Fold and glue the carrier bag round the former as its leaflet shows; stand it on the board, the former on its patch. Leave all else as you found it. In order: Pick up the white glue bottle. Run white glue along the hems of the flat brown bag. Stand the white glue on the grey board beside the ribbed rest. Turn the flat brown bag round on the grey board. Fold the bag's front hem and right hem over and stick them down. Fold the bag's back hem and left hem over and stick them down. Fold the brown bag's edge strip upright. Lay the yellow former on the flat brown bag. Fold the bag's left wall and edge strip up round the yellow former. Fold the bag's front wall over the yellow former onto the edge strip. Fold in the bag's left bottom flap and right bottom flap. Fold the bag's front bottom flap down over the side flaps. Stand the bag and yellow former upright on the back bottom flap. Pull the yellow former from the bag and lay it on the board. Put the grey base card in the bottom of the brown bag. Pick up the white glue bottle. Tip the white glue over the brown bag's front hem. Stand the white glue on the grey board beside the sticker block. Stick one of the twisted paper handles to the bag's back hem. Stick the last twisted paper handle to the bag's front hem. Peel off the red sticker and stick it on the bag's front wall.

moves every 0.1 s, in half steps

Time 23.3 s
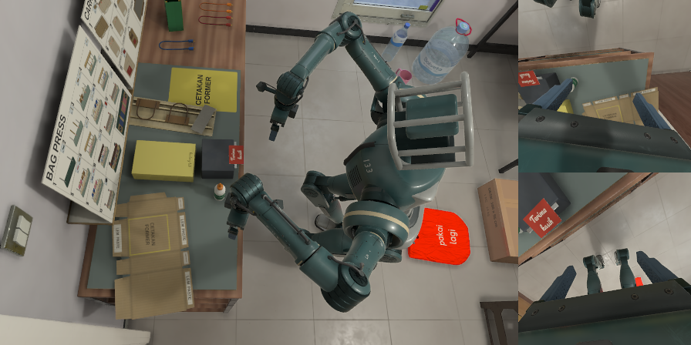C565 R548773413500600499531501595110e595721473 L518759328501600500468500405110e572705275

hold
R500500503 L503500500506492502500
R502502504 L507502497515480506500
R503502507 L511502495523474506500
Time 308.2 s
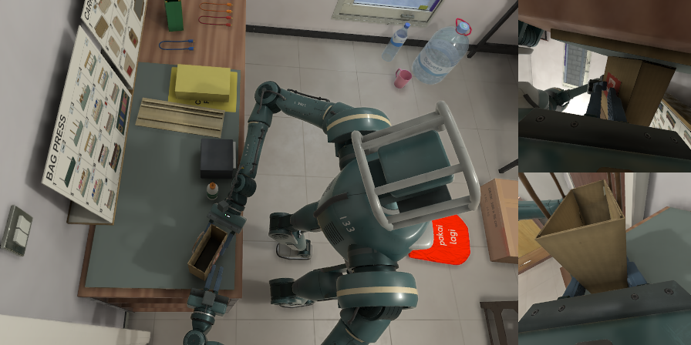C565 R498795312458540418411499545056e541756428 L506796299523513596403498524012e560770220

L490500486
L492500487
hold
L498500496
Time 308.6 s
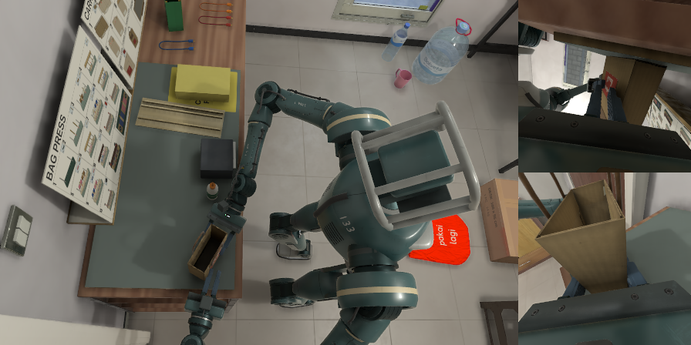C565 R498795312458540418411499545056e541756428 L504796297523513596403498524012e560770220

hold
hold
R500500500500498500510 L501500488
R500500500500498500519 L503500475
R500500500 L505500469
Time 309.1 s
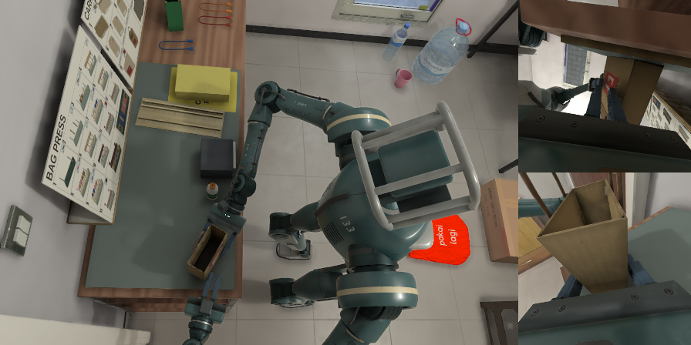C565 R499795312459540418410499545074e541755428 L504796293523513596403498523012e561769219

R500500500500500500515 L505500472
L505500472
R502498504 L503500471
R512492525 L499494467
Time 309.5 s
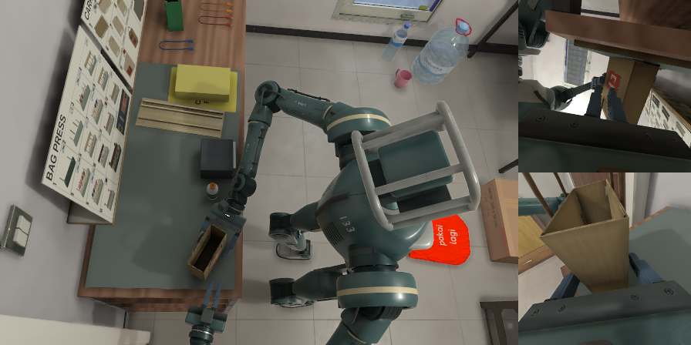C565 R499795313459540418410500545085e541755428 L505796287523513596403498523012e562768217

R523484548 L494486464
R529480559 L490480461
R531480561 L489478463e494480488
R531480561 L489480460
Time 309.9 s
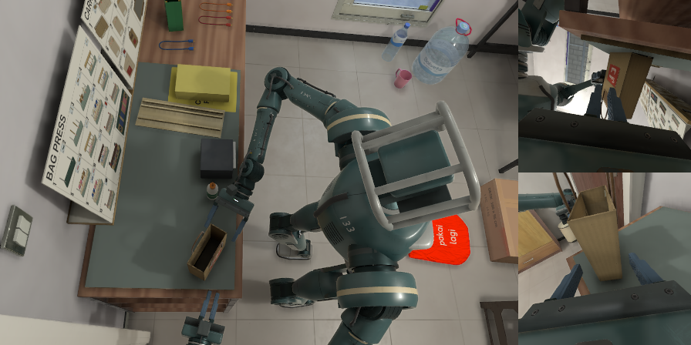C565 R505791325459540418411499545085e548751439 L503792279523513596403498523012e562765215

R527482556 L489482463
R518488534 L494488477
hold
hold
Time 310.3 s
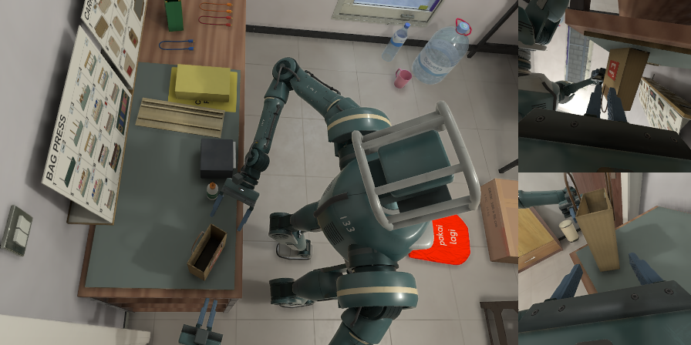C565 R508789331459540418410499545085e554746445 L502790275523513596403498523012e561763214

R500502500
hold
R502500501 L502500501500500500516
R510500507 L512490504
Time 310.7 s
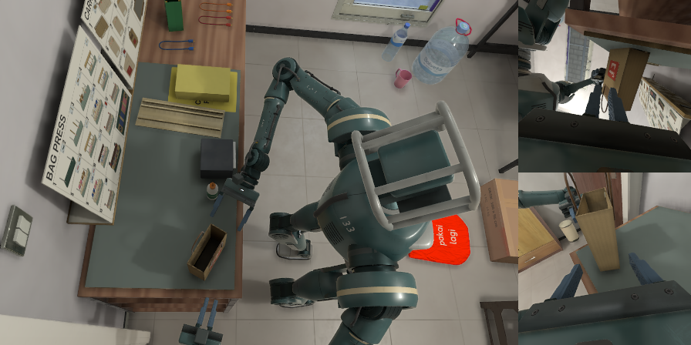C565 R508789331459540418410499544085e554746445 L503790275523513596403498524019e561763214

R517500514 L524480504500500500528
R523500519 L532474503
R525500517 L532472503500500500524
R525500517 L531474505
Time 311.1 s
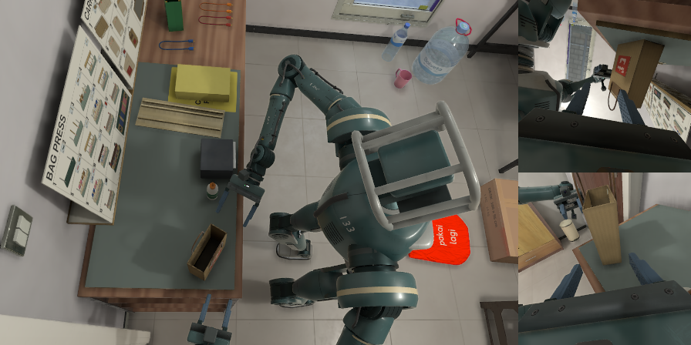C565 R513789335459540418410499545085e559746448 L509785276523513596403498523055e567761209

R525500517 L529474503500500500521
R525500517 L531474505
R525500517 L531474505500500500519
R523500519 L531474505
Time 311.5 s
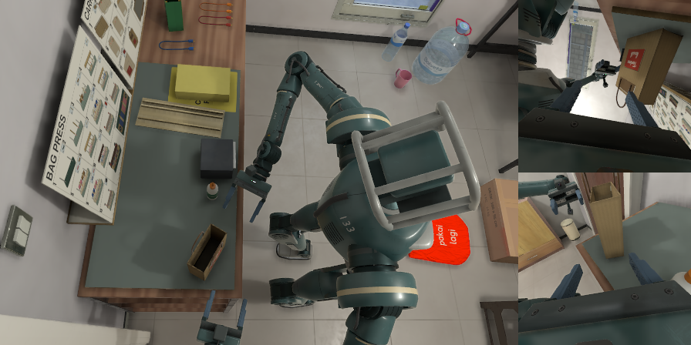C565 R518789339459540418410499544085e564745452 L515779277523513596403498523084e573758205

R522500518 L529474503
L518484503
R505500503 L507494500
hold
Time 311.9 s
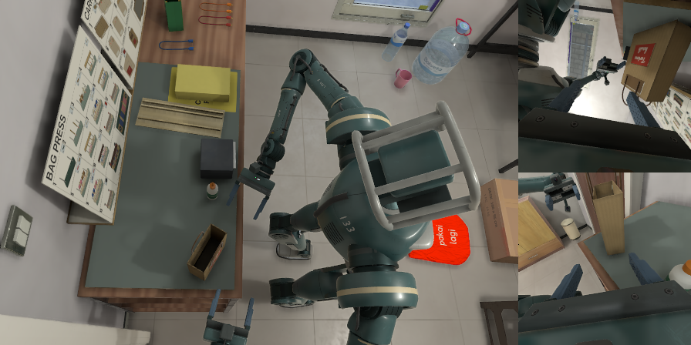C565 R520789341459540418410499545085e568744454 L518776278523513596403498523084e576755202

hold
hold
hold
hold
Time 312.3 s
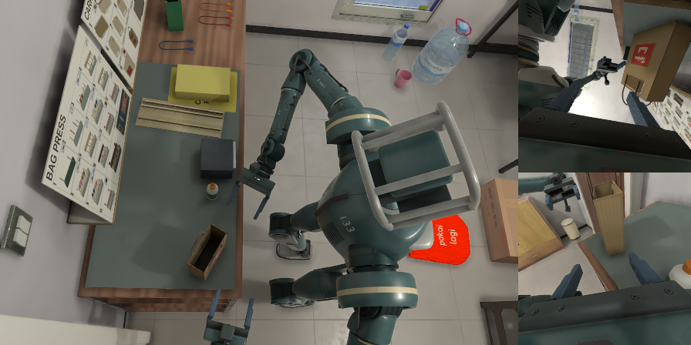C565 R520789341459540418410499544085e568744454 L518776278523513596403498523084e576755203

hold
hold
hold
hold
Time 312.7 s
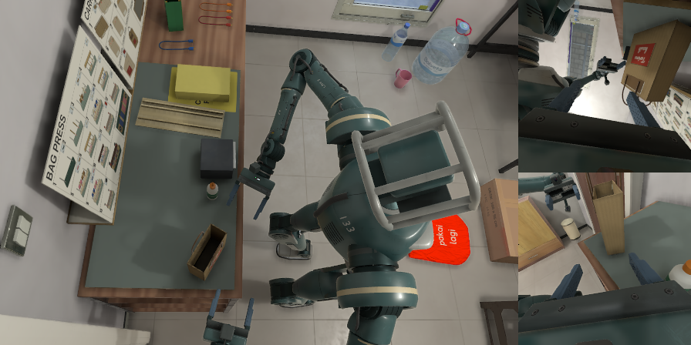C565 R520789341459540418410499544085e568744454 L518776278523513596403498523084e576755203

done
